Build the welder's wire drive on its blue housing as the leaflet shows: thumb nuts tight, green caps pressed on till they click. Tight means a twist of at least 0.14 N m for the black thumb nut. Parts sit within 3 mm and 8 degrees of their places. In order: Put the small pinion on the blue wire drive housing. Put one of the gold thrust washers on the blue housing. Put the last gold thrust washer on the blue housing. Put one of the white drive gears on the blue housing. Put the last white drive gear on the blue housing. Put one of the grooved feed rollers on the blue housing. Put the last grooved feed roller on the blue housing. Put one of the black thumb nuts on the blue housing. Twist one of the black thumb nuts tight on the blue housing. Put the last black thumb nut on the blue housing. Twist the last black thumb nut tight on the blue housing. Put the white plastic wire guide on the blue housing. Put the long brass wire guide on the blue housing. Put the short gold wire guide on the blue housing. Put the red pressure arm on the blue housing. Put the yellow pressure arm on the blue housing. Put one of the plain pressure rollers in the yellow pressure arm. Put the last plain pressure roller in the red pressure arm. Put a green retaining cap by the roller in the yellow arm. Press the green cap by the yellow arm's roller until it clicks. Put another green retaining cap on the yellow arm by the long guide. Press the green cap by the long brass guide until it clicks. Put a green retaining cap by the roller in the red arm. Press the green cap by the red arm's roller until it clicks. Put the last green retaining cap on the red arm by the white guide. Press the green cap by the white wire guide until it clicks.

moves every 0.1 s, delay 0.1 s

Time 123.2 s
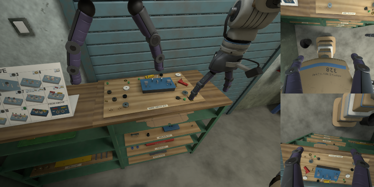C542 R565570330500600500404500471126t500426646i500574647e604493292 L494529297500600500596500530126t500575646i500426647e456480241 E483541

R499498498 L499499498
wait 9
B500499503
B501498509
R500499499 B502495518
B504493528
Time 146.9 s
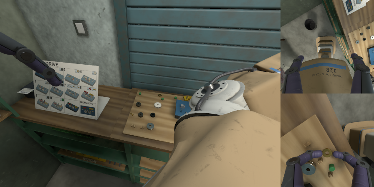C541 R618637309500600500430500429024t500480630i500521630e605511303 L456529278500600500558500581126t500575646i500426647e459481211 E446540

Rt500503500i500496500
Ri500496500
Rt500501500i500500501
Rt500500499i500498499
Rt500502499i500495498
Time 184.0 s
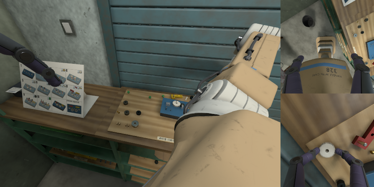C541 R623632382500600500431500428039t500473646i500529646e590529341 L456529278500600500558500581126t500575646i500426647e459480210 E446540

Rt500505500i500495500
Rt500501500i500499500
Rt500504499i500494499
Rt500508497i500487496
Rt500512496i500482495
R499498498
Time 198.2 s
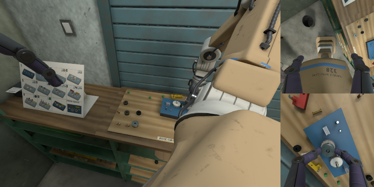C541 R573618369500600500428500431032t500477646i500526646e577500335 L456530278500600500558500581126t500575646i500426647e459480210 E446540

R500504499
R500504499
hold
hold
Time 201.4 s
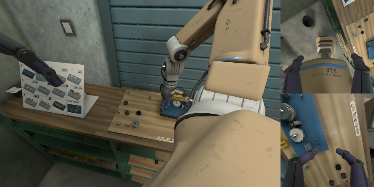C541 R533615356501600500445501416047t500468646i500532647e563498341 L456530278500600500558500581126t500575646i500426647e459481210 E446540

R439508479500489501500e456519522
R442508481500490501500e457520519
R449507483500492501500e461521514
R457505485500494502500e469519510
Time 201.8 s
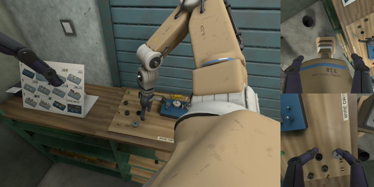C541 R508620348502600500459501409047t500468646i500532647e544505350 L456530278500600500558500581126t500575646i500426647e460481210 E446540

R469504488500496502500e479516507
R480504492e486513506
R490503496e493509504
hold
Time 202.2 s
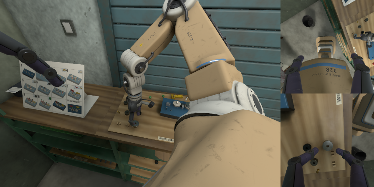C541 R497622344501600500463500407047t500468646i500532647e533512353 L456530278500600500558500581126t500575646i500426647e460481210 E446540

hold
hold
hold
hold
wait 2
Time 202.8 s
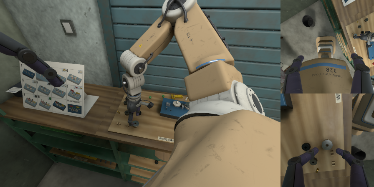C541 R496623344500600500463500407047t500468646i500532647e533513354 L456530278500600500558500581126t500575646i500426647e460480210 E446540

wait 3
R501508498
R501517498
R501520499
R501516499
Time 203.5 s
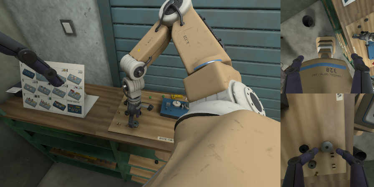C541 R496628344500600500463500407047t500468646i500532647e531515355 L456530278500600500558500581126t500575646i500426647e460480210 E446540

R501511498
R501506499t500505500i500495500
R500502499
R500501498t500505500i500495500
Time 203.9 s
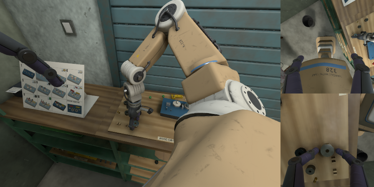C541 R497632344500600500463500407043t500470646i500530647e529519356 L456530278500600500558500581126t500575646i500426647e460480210 E446540

Rt500505500i500495500
Rt500505500i500495500
Rt500499500i500495500
Rt500502500i500496499
Rt500506498i500490497
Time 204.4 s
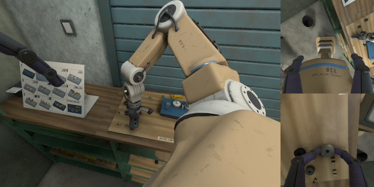C541 R496632344500600500463500407036t500474646i500526647e529519356 L456530278500600500558500581126t500575646i500426647e460480210 E446540

Rt500511497i500484495
Rt500511496i500483494
Rt500511497i500483495
R500497499i500483495
R501488499
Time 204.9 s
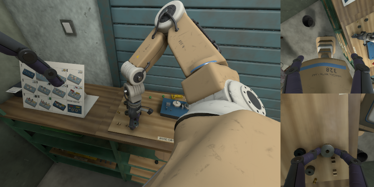C541 R496633344500600500463500407032t500476646i500525646e529519356 L456530278500600500558500581126t500575646i500426647e460481210 E446540

R504478500
R513475505
R525479511
R540481518
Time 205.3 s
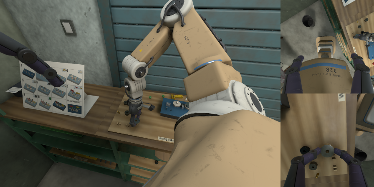C541 R499626345500600500463500407032t500475646i500525646e535515355 L456530278500600500558500581126t500575646i500426647e460480210 E446540

R551480523500501500500
R556480525
R555482524500501499500e564509484
R555484524e551501478
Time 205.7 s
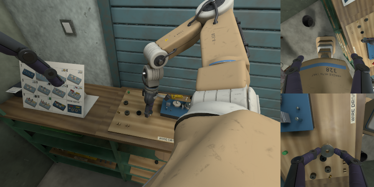C541 R517619354499600500462499407032t500475646i500525646e562516353 L456530278500600500558500581126t500575646i500426647e459480210 E446540

R555485524501502498500e540489474
R556486525e529483473
R554488524e519483477
R548491521500501499500e512487483
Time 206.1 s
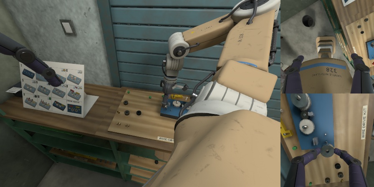C541 R539613365499600500461499408032t500475646i500525646e580513343 L456529278500600500558500581126t500575646i500426647e459480210 E446540

R538495516
R525500510
R513504505
R505504501
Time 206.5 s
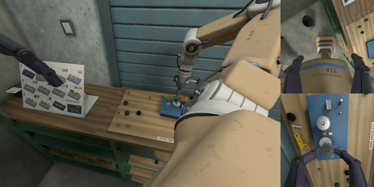C541 R555612372499600499460499408032t500475646i500525646e584510337 L456530278500600500558500581126t500575646i500426647e459480210 E446540

hold
hold
hold
hold
hold
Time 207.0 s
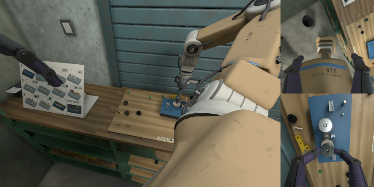C541 R557614373500600499460499408032t500475646i500525646e584510337 L456530278500600500558500581126t500575646i500426647e459480210 E446540

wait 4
R500499498501500500500
R500501499
R500503499
R500504498
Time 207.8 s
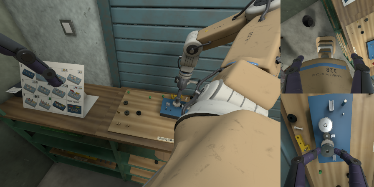C541 R557614373500600500460500408032t500475646i500525646e584511338 L456530278500600500558500581126t500575646i500426647e459480210 E446540

R500504498
R500504498
R500504499
R500504499
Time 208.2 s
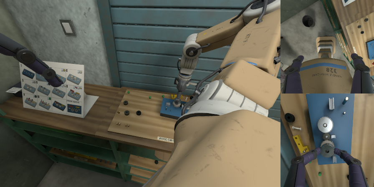C541 R556617373500600500460500408032t500475646i500525646e584512339 L456530278500600500558500581126t500575646i500426647e459480210 E446540

R500503498
R500504498
R500504499
R500504499
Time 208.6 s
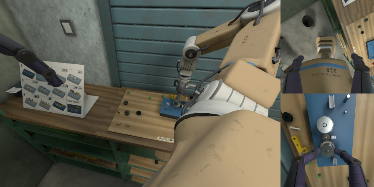C541 R556619373500600500460500408032t500475646i500525646e584514340 L456530278500600500558500581126t500575646i500426647e459480210 E446540

R500502499
hold
R500498499
hold
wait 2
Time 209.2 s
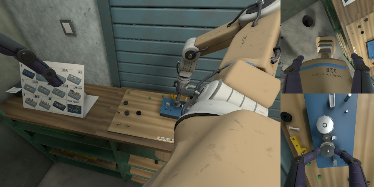C541 R556620373500600500460500408033t500476646i500525646e584515340 L456530278500600500558500581126t500575646i500426647e459481210 E446540

hold
hold
Rt500510497i500486496
Rt500504499i500494499
Rt500499500i500501500
Rt500497500i500503500
Rt500495500i500504500
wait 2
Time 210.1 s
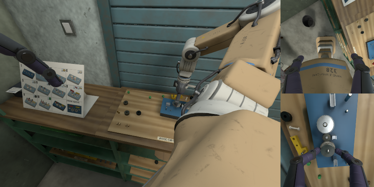C541 R556620373500600500460500408040t500472646i500529647e584515340 L456530278500600500558500581126t500575646i500426647e459480210 E446540

Rt500499500
Rt500499500
R500497498
R500495498
R500487498
R499478498t500503500i500497500
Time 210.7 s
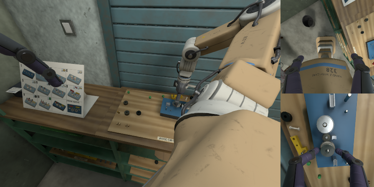C541 R556620373500600500460500408043t500470646i500530647e584514340 L456530278500600500558500581126t500575646i500426647e459480210 E446540

R490477497500497500500i500495499
R478483495500492500500t500502500i500497500
R461495491500483500500t500503499i500495499
R445504489500474500500t500501500i500500501
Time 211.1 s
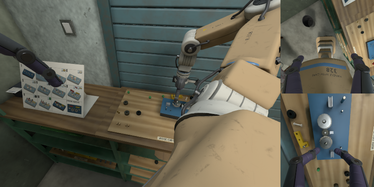C541 R552612372500600500465500406037t500472646i500526646e583511339 L456530278500600500558500581126t500575646i500426647e459480210 E446540

R438509488500468500500i500501500e468519531
R437511488500464500500e454512530
R438511487500465500500i500501500e445501524
R438511487500466501500e437494517
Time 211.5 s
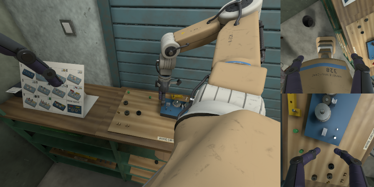C541 R528616368501600500507500400036t500473646i500526647e570516350 L456530278500600500558500581126t500575646i500426647e459480210 E446540

R445509488500472502500
R454507490500479502500
R468506493500487502500
R481505496500493501500
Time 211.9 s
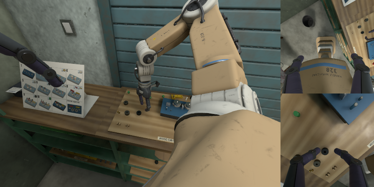C541 R506621363501600500546500411037t500473646i500527647e546514355 L456530278500600500558500581126t500575646i500426647e460480210 E446540

R490502497500496501500
hold
hold
hold
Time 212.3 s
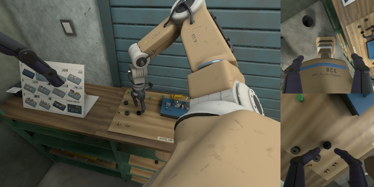C541 R501623362501600500552500415037t500473646i500527647e540514355 L456530278500600500558500581126t500575646i500426647e460480210 E446540

hold
hold
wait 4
R501508499
R501518499
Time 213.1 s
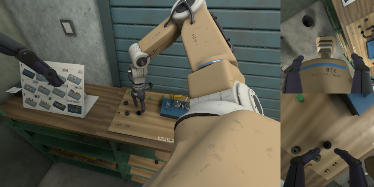C541 R501623363500600500552500415037t500473646i500527647e540514355 L456530278500600500558500581126t500575646i500426647e460480210 E446540

R501520499
R500516498500500501500
R501510498
R501506498t500505500i500495500
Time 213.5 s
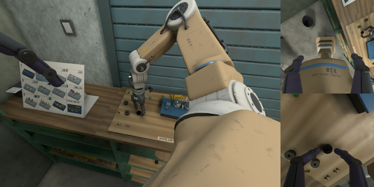C541 R501630363500600500552500415037t500473646i500527647e538519357 L456530278500600500558500581126t500575646i500426647e460480210 E446540

hold
R500501499t500505500i500495500
Rt500505500i500495500
Rt500505500i500495500
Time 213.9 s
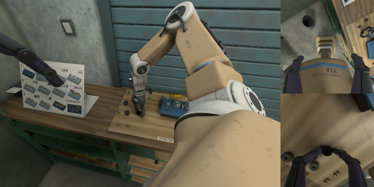C541 R501633363500600500552500415028t500478646i500522647e537520357 L456530278500600500558500581126t500575646i500426647e460480210 E446540

Rt500505500i500495500
Rt500501500i500498500
Rt500504498i500491497
Rt500509496i500483494
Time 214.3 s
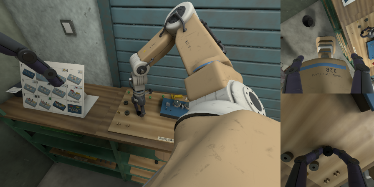C541 R501632363500600500552500415023t500482646i500522647e537520357 L456530278500600500558500581126t500575646i500426647e460480210 E446540

Rt500513495i500479492
hold
R501497499
R505489499501498500500
R513481500500493500500
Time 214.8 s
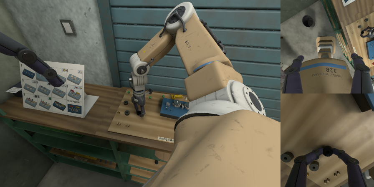C541 R501633363500600500552500415020t500483646i500519646e537520357 L456530278500600500558500581126t500575646i500426647e460480210 E446540

R529476504500483500500
R544475507500472500500
R553475508501462499500
R554476508501457499500
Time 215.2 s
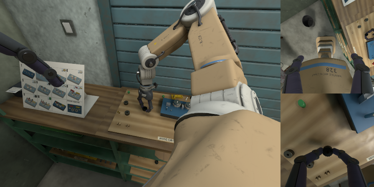C541 R512624365499600500570501429020t500482646i500519646e552515355 L456530278500600500558500581126t500575646i500426647e460480210 E446540

R553477508500455499500
R553479508500455499500
R555482508500456498500e525480475
R556485509501459498500e518479475
